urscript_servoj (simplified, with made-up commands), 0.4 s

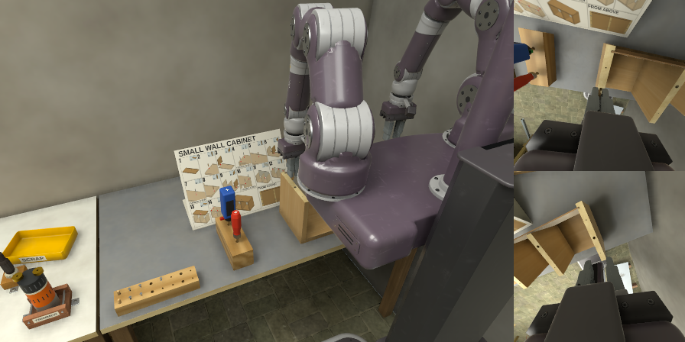R joints 14 14 51 93 0 22 -3, 381 -271 1122, -1 0 -100, -20 -98 0, 26. L joints -17 32 49 80 -1 19 19, 414 84 1048, 0 1 -100, 2 -100 -1, 6. Torso joints 970. Base. Camera -357 499 1659, 77 -29 -57, -36 -93 -2
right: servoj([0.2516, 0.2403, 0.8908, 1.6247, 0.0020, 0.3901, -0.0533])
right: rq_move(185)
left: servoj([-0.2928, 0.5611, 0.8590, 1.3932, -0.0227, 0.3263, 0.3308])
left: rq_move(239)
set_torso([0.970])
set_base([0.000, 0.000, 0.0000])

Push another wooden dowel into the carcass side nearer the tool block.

left: servoj([-0.3143, 0.5457, 0.8758, 1.4153, -0.0249, 0.3031, 0.3542])
left: rq_move(255)
set_base([0.000, 0.000, 0.0001])
